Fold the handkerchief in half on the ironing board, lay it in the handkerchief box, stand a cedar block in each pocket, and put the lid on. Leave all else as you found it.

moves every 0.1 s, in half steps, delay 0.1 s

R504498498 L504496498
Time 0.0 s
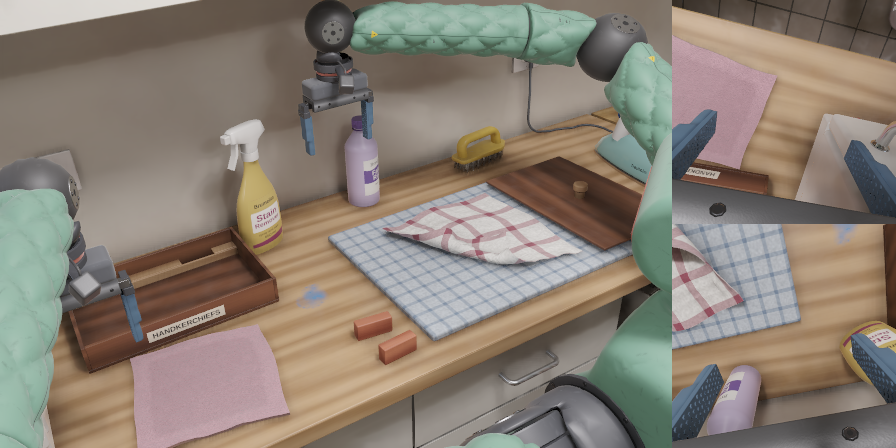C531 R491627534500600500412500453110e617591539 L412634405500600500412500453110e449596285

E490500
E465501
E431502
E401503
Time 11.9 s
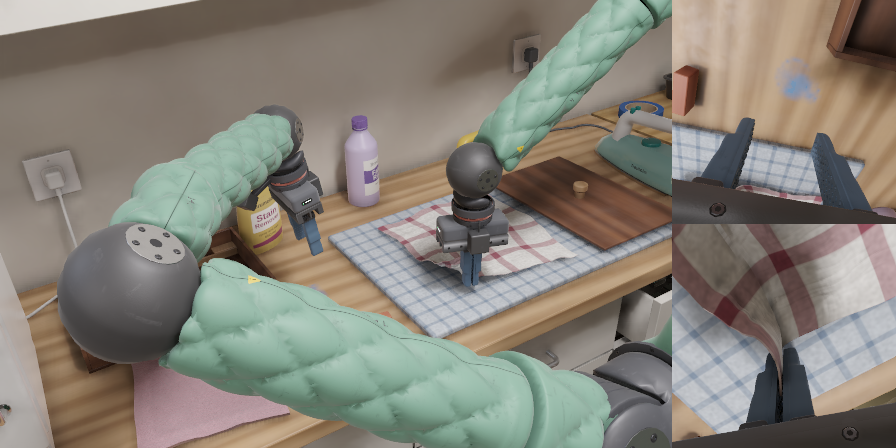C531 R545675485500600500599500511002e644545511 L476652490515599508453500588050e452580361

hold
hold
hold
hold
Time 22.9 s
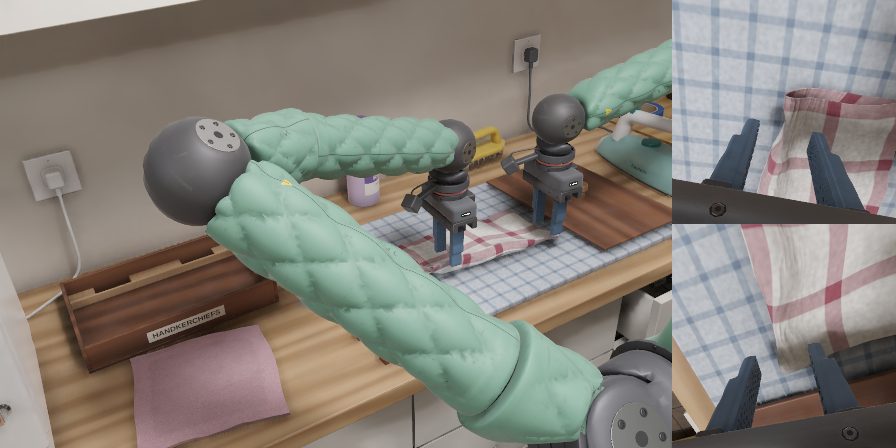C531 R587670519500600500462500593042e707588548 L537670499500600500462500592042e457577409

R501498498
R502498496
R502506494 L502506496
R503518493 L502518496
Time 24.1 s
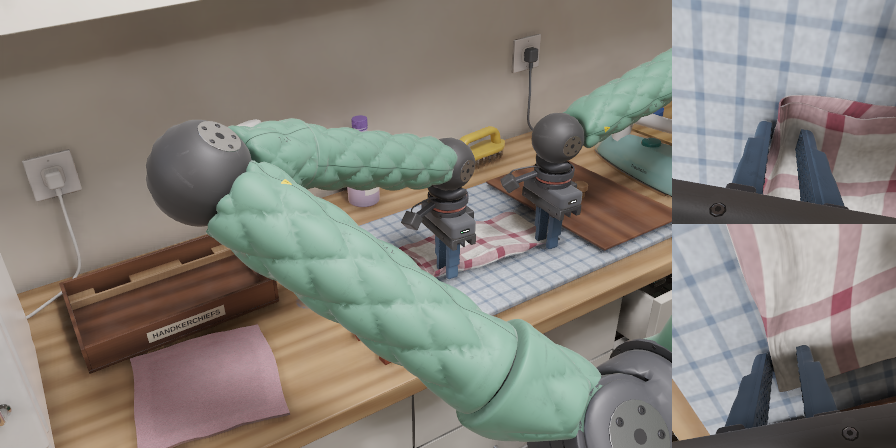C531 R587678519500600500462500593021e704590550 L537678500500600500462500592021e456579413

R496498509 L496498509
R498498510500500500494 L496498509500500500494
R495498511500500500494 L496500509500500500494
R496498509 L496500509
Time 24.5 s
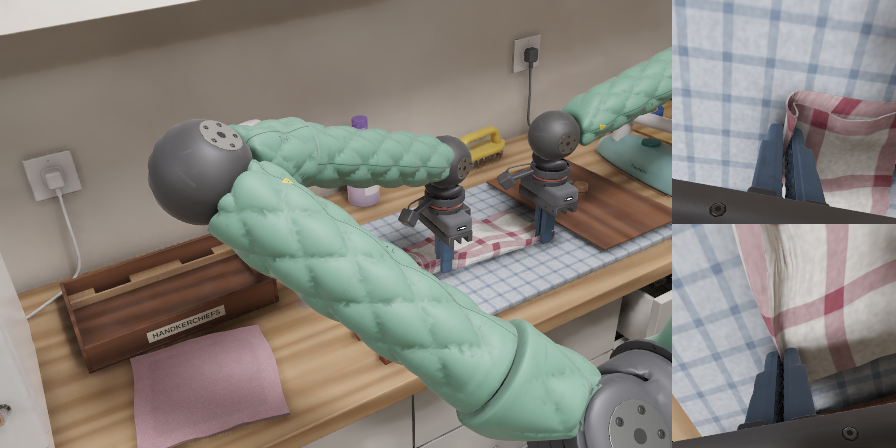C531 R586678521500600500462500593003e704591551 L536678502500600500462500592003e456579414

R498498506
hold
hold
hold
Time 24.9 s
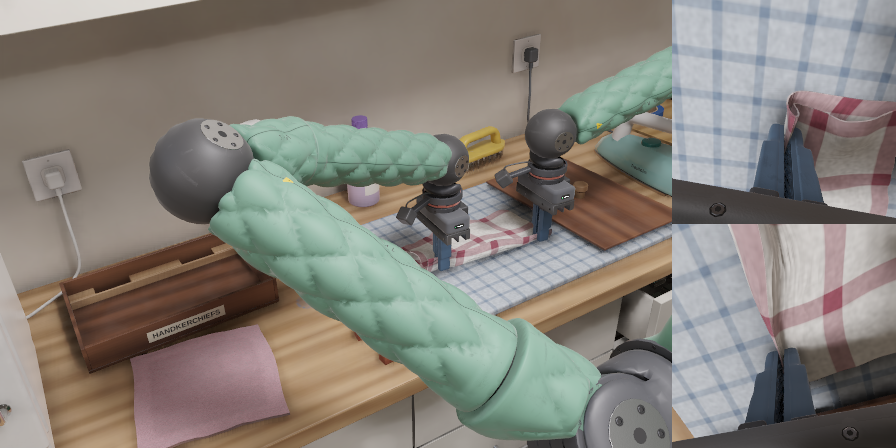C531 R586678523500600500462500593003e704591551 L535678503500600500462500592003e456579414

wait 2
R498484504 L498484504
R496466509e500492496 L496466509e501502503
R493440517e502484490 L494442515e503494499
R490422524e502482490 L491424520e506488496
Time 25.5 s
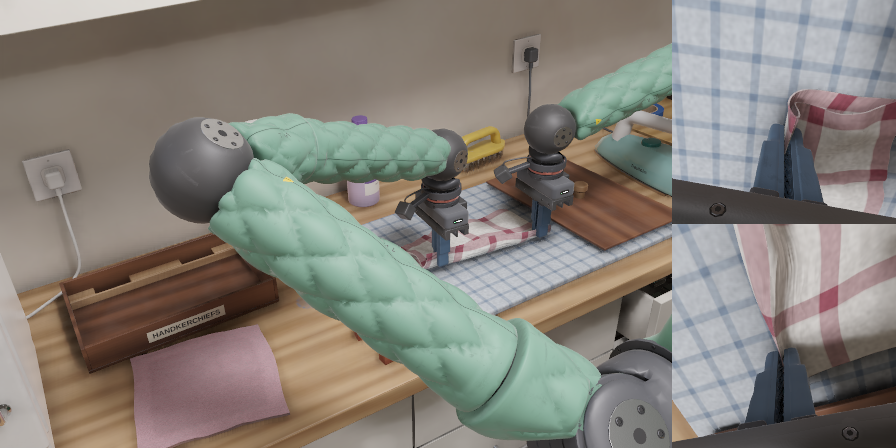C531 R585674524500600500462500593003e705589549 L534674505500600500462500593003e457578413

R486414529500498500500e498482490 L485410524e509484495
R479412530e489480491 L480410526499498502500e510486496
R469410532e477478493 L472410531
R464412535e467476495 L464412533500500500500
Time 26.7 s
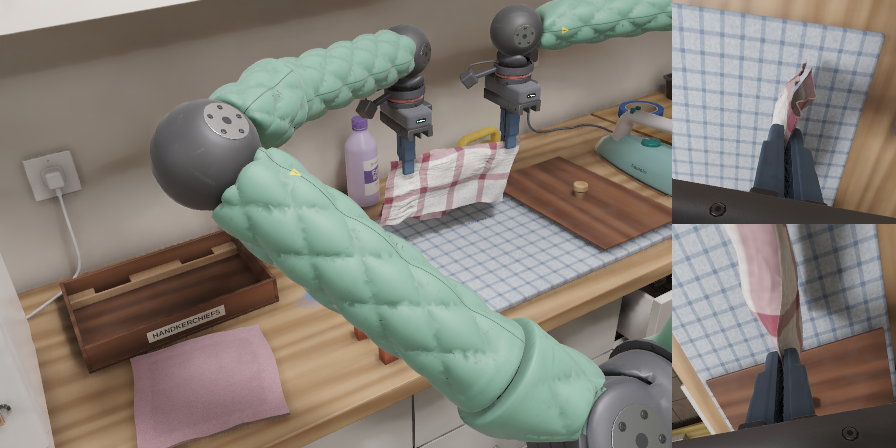C531 R571635539500600500462500593003e698578544 L521635519500600500462500593003e460571408

hold
hold
hold
hold
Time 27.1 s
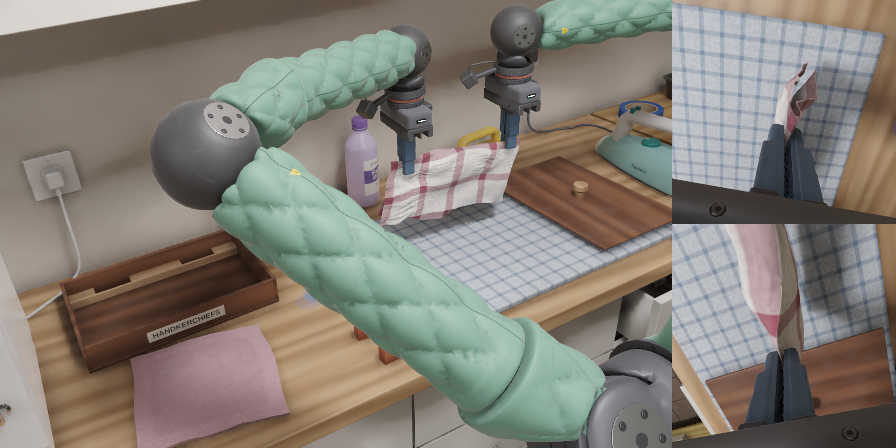C531 R571635539500600500462500593003e698578544 L521635519500600500462500593003e460571408

hold
hold
B500501502
B501506512
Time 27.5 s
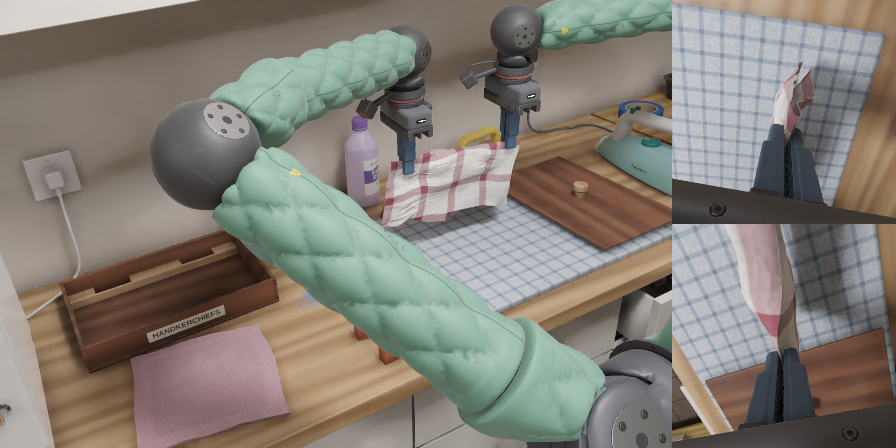C531 R571635539500600500462500593003e698578544 L521635519500600500462500593003e460571408

R501496498 B501514529
R493496495 B501522545
B502527554
R493496492501500498500 B502527553
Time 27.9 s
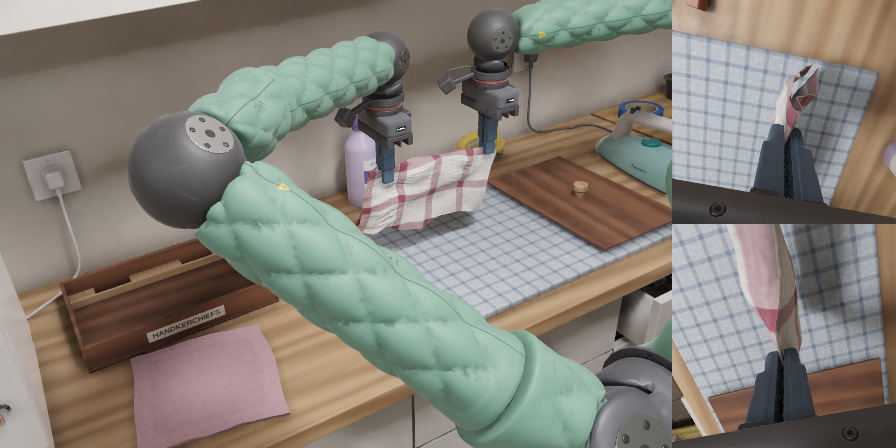C531 R556635533499600500455500589003e680577547 L507635508500600500455500589003e454571392

B502522543
B501513526
hold
hold
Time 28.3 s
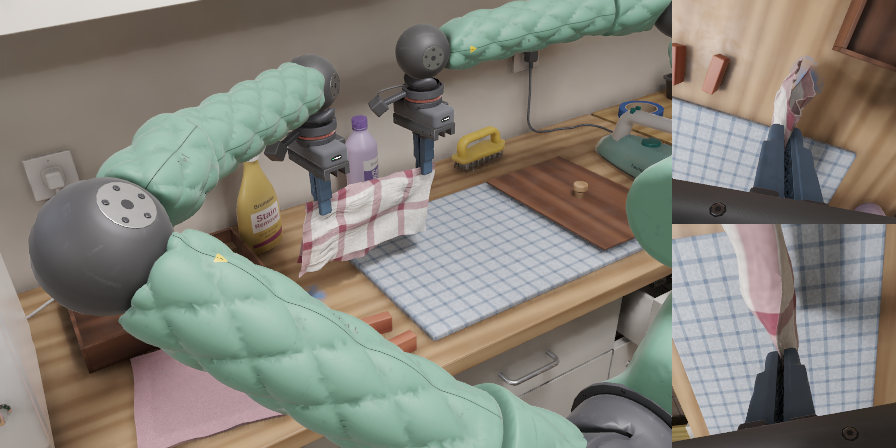C531 R528635517501600501444500583003e652577549 L483635487501600501444500583003e448571367

hold
hold
hold
L498498496500500500500
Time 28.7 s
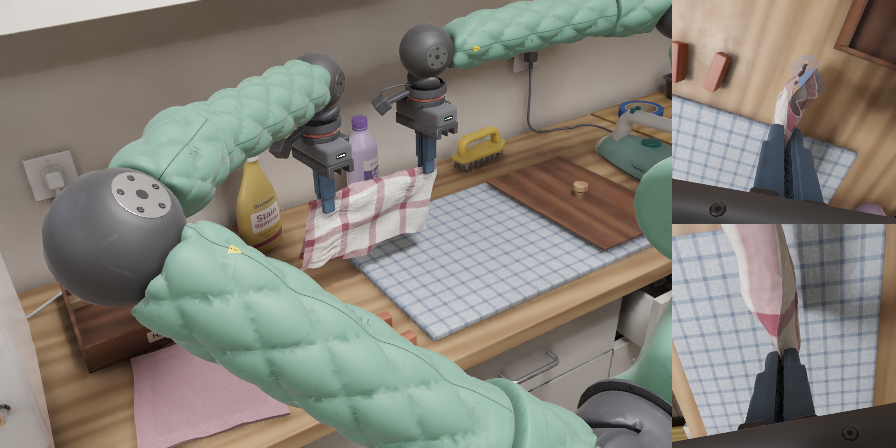C531 R529635518500600500444500583003e651577549 L484635488500600500444500583003e447571366

hold
hold
hold
hold
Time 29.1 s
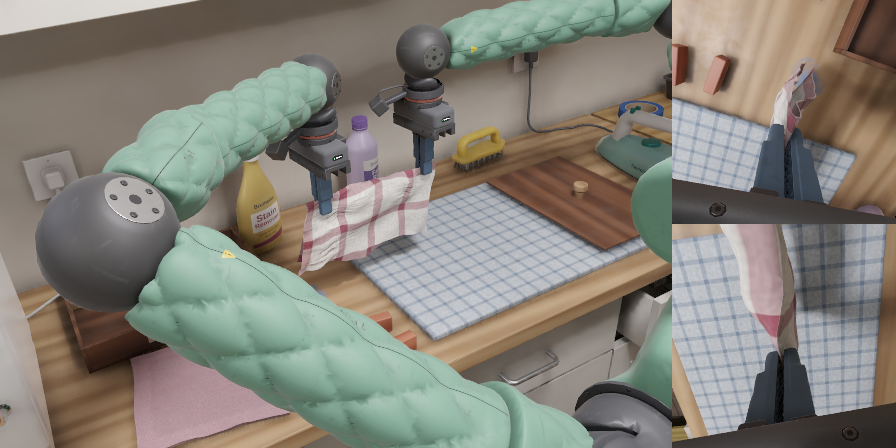C531 R529635518500600500444500583003e651577549 L484635487500600500444500583003e447571366

hold
hold
hold
hold
R485498497503500500500 L485498497502500501500
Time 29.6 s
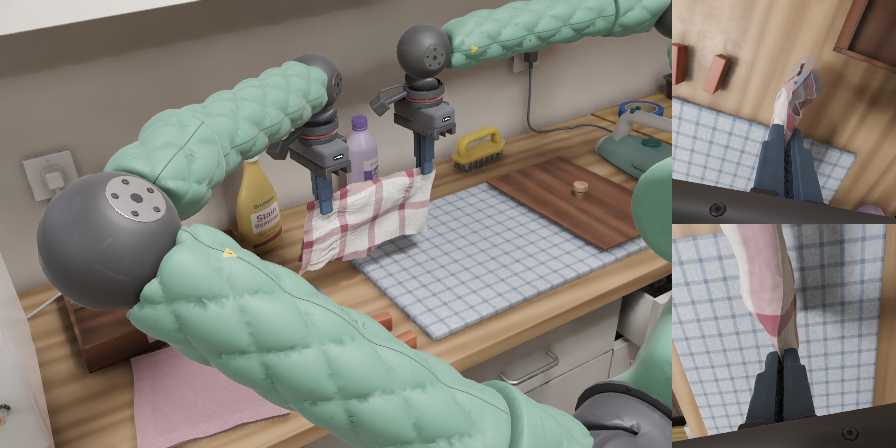C531 R529635518500600500444500583003e651577549 L484635488500600500444500583003e447571367

R466498493506502499500 L465498495503502502500
R438498488507502500500 L435498491506502502500
R417498483507502500500e407484484 L413498488506502502500
R403498481507502500500e391484478 L400498486505502503500
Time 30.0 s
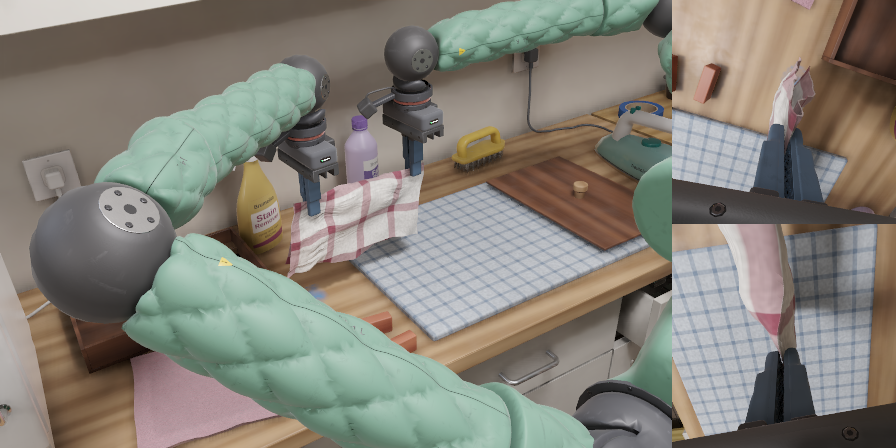C531 R519635517500600504445497583003e638574546 L474635487499600503445497583003e444575361

R398496482507504500500e386488474 L394498487505504503500
R401498485507504500500e386494472 L398496490505504503500
R404498484507502500500e388498468 L399496491505502503500
R405496485507502500500e389504467 L402496490505502503500
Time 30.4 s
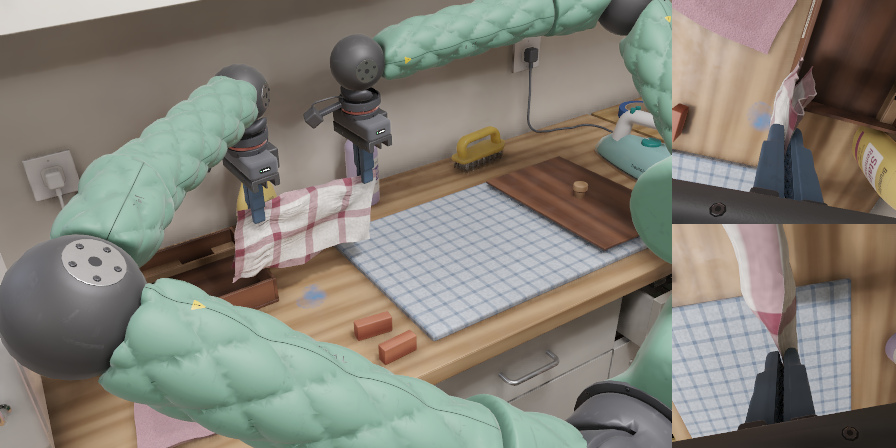C531 R497636513501600509447493584003e616571539 L451635484497600506447493585003e440582354

R403496486507502500500e387508463 L399496491505504503500
R403498486507502500500e389512460 L400498489503504502500
R399496484507504500500e388516454 L398496490505504503500
R399496484507504500500e391520451 L398496490505502503500
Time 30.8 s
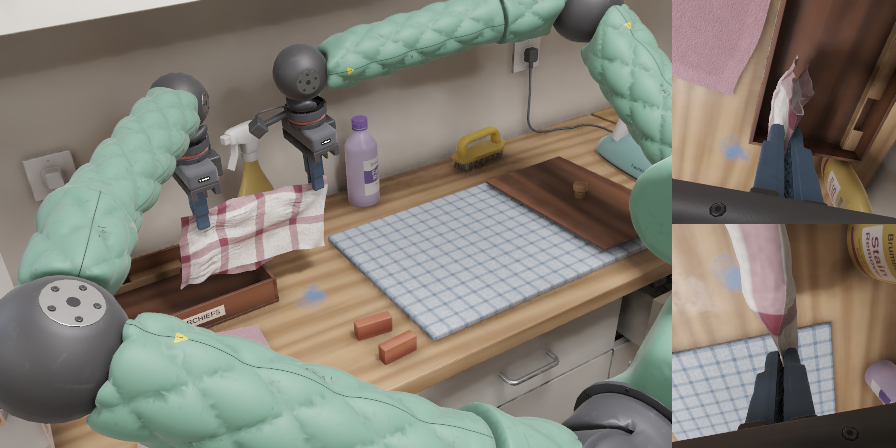C531 R474635510503599514448490585003e594571530 L428636482496599510449490586003e436588350

R401496485507502500500e390526448 L398496490505502503500
R400496489507502500500e390532445 L398496492505502503500
R403498496506502502500e392538445 L401496499506504502500
R406498513506502502500e396546447 L403496518505504503500
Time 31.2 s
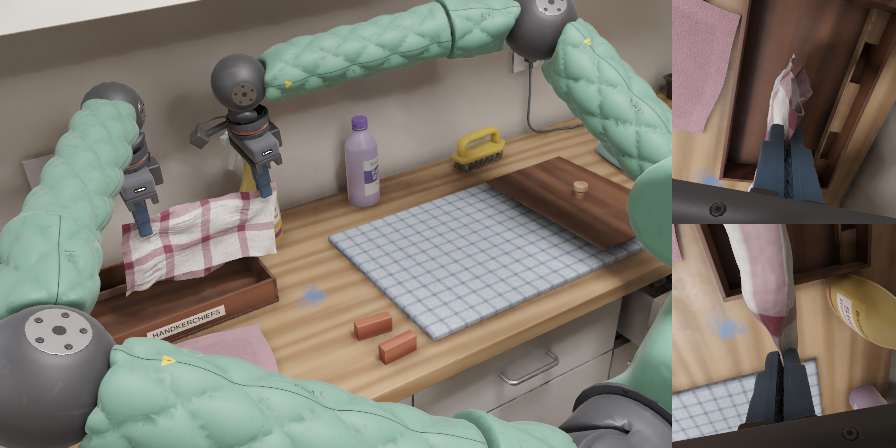C531 R452635507504598518450486586003e573575518 L405636480495599514451486586003e434593350

R413496534507502500500e400554448 L409496537505502503500
R430496556507500500500e412556458 L428496557505500503500
R447496566507500500500e428556467 L444496566505500503500
R467494558507500500500e442546474 L466494559505500503500
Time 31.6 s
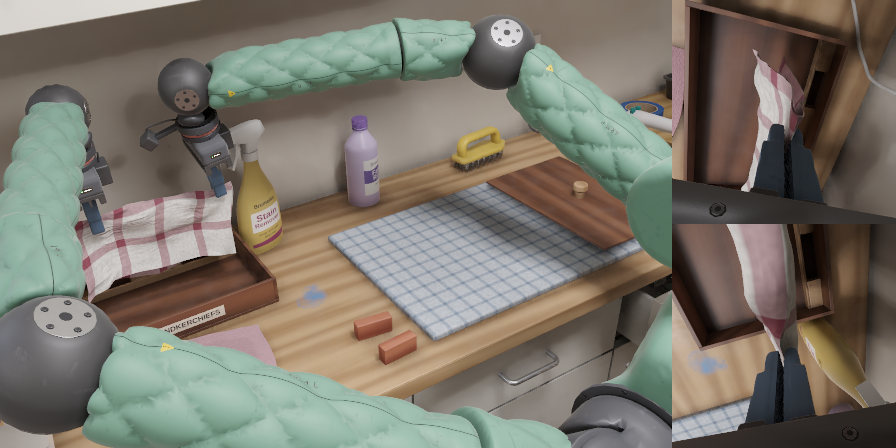C531 R435636513505597522451483585003e560581511 L387636487495598517453483586003e433594359

R485496539507500500500 L485494539505500503500
R496492519 L496492517505500503500
L502494504
hold
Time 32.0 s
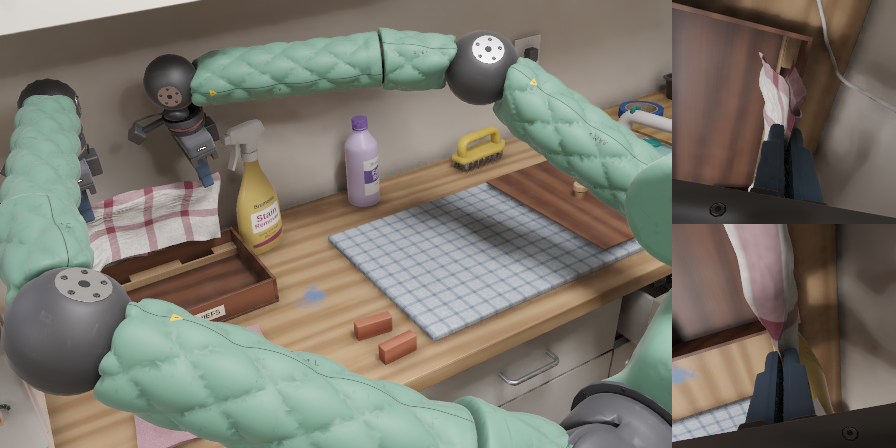C531 R429635522505597526451480585003e555585508 L381636496493598520453480586003e433594368

hold
hold
hold
hold
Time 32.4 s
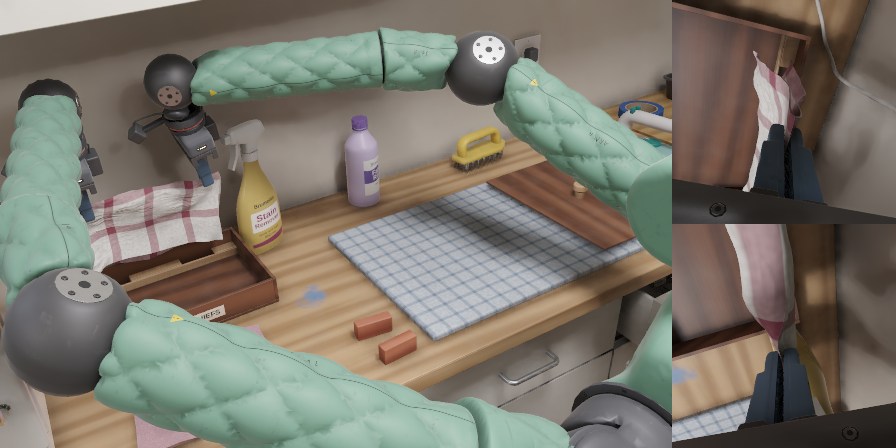C531 R429635522505596526451480585003e555585508 L381636497493598520453479586003e433594368

R506496499 L506494499
hold
R504498501
hold
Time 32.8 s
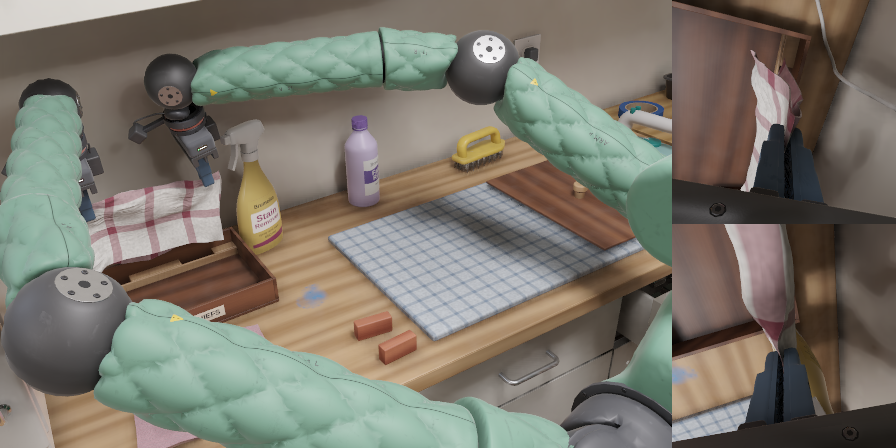C531 R429635522505596526451480585003e555585508 L382635497493598520453479586003e433594368

hold
hold
hold
hold
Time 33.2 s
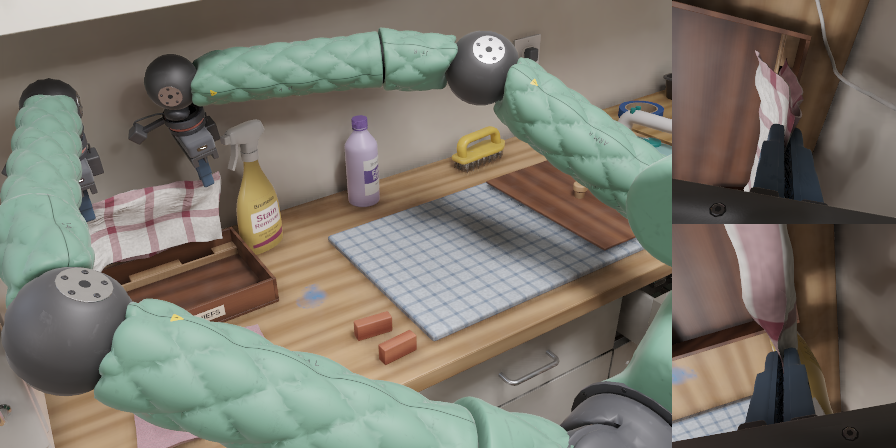C531 R429635522505596526451480585003e555585508 L382636497493598520453479586003e433594368

hold
hold
hold
hold
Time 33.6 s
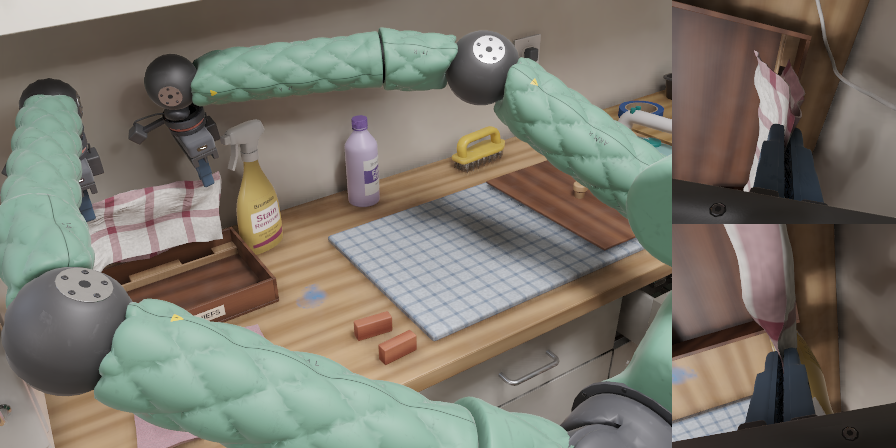C531 R429635522505596526451480585003e555585508 L382636497493598520453479586003e433594368

hold
hold
hold
hold
R503512502498500499500 L502512501498500499500
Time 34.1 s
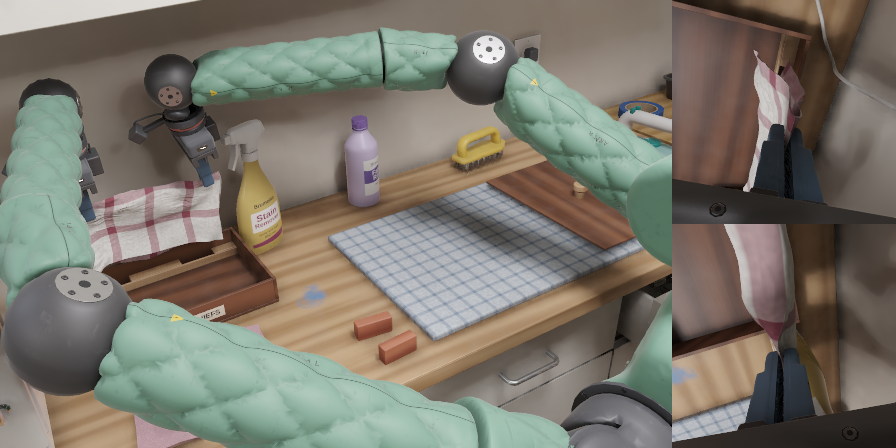C531 R429635522505596526451480585003e555585508 L382636497493598520453479586003e433594368

R500530503497500498500 L500530503495500497500
R499550502495500497500 L499550502494500498500
R502560497495500497500 L501558496494500498500
R511558481495500497500 L510556478495498497500
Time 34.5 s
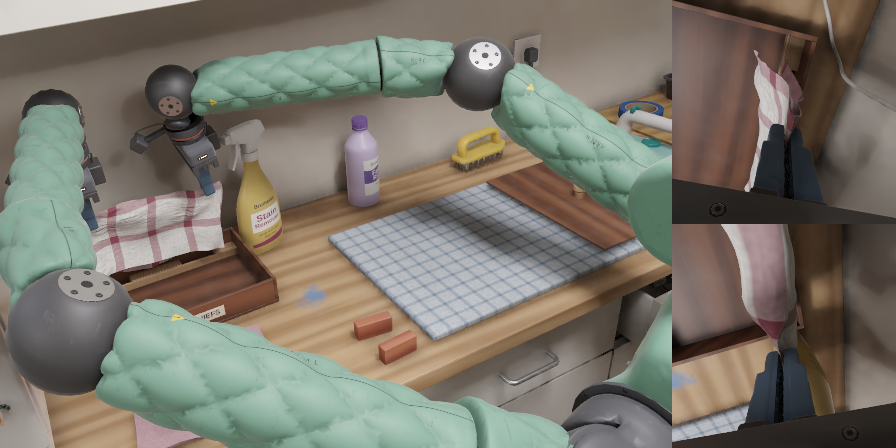C531 R429642523507597524451483585003e553589510 L381642497495598517453482586003e432596370

R521552463494500498500 L522552462495498497500
R525546454494502498500 L526546452495500497500
R528544453494502498500 L526542452494502498500
R525546454495502497500e489522502 L525544454494500498500e487532476
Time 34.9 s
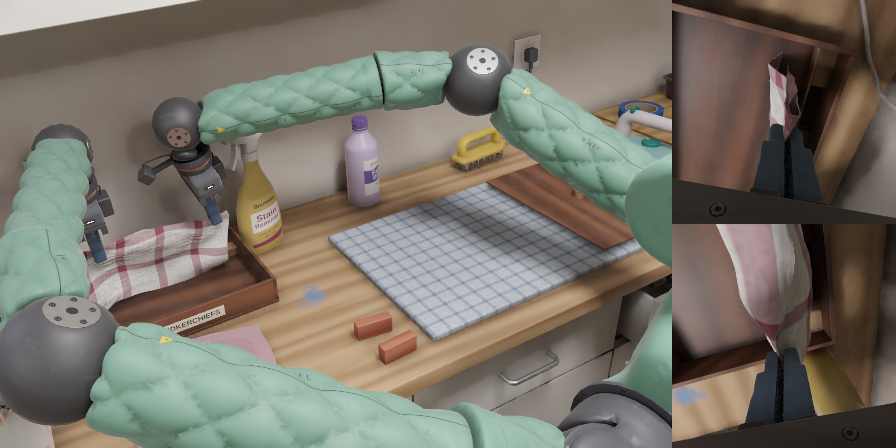C531 R432655516509598520451487586003e555592514 L384655490497599513452487587003e430600363

R526548455495500497500 L525548454495500497500
R525546454495500497500 L523548453495500497500e493518478
R525546454494502498500 L525546454494500498500e501498484
R525540457494502498500 L525538457494500498500e501500484
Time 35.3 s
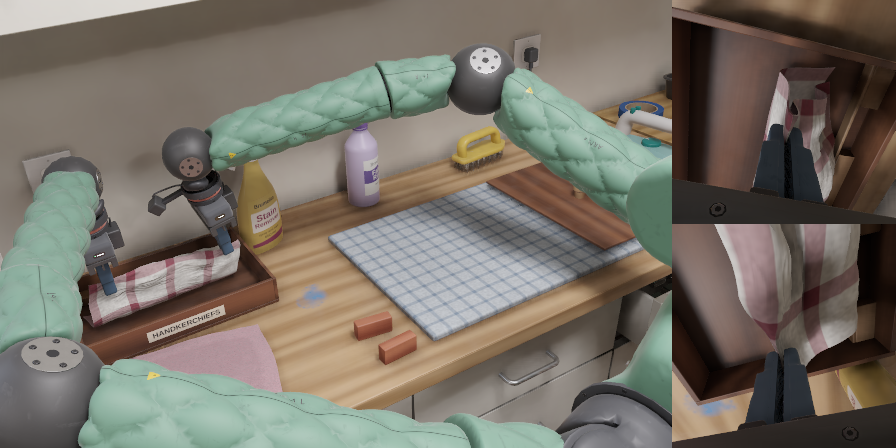C531 R436665506511598516451491587003e556593516 L389666480499600510452491587003e429603354

R524538458492502497500 L524534458493500495500
R522534462493502495500 L520532460493500495500
R518528467495500497500 L518530464495500497500
R516522470494500498500 L518522471495502497500
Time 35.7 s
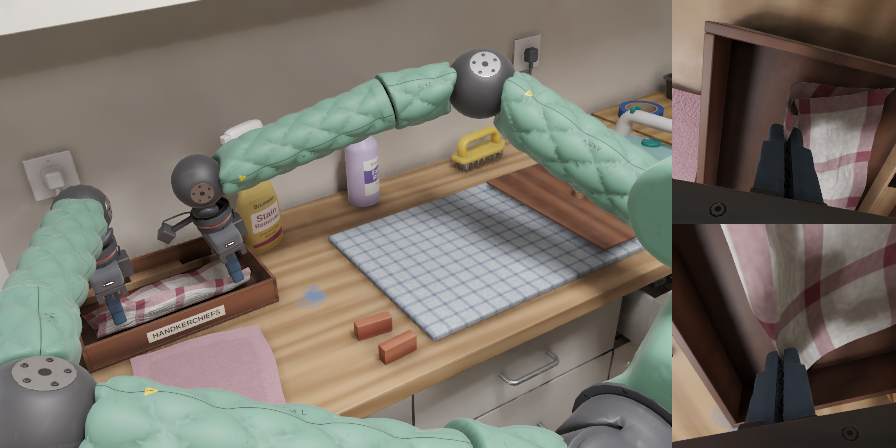C531 R441674497514598512452496588003e556595518 L393674471501600505452496588003e429604347

R514516476494502498500 L514516476495502497500
R509508487 L509506487496500499500
R505500496498500499500
hold
